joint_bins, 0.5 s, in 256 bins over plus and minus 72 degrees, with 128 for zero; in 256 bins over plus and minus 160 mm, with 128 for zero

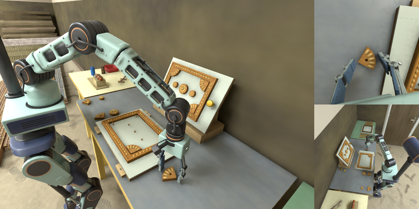R joints 58 59 2 69 -2 52 -76, 373 -519 11, 0 0 -100, -35 94 0, 73. Torso joints 387. Base. Camera 69 -837 558, 50 71 -49, 83 -56 4

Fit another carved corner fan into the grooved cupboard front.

128 128 128 128 128 128 128 82 128 128 128 128
